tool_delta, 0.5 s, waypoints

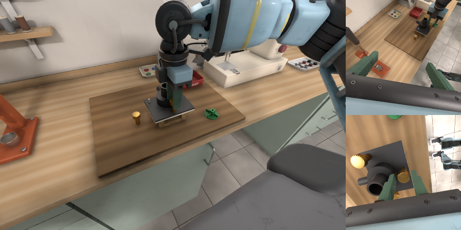R 2 281 349, 0 100 0, 40 0 -92, 36. L -386 31 126, 39 67 63, 76 16 -63, 110. Base. Head -29 45. Camera 1305, 0 70 71, 100 0 0

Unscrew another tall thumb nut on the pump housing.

R500500500500500489482 L500500500
